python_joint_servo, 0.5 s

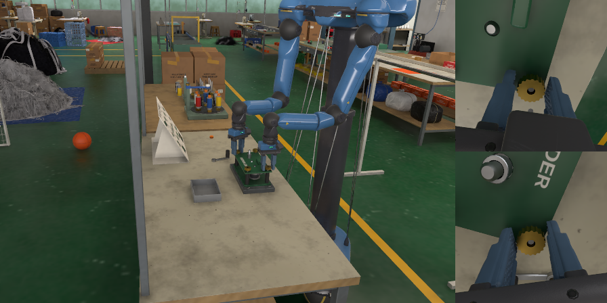R joints -3 0 97 0 -98 94, 439 -200 909, 0 0 -100, 100 -2 0, 36. L joints -26 11 84 0 -95 -94, 465 30 909, 0 0 -100, -87 50 0, 36. Torso joints 824. Base. Camera 1689 1078 1621, -63 -68 -37, -74 67 3
right.servo_j([-0.044, 0.007, 1.701, -0.002, -1.707, 1.640])
right.gripper.move(0.036)
left.servo_j([-0.449, 0.197, 1.467, 0.000, -1.665, -1.640])
left.gripper.move(0.036)
torso.move(0.824)
base.move(0.000, 0.000, 0.000)

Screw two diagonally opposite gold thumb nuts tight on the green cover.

right.servo_j([-0.042, 0.005, 1.703, 0.000, -1.705, 0.535])
left.servo_j([-0.450, 0.196, 1.469, 0.000, -1.665, -0.536])
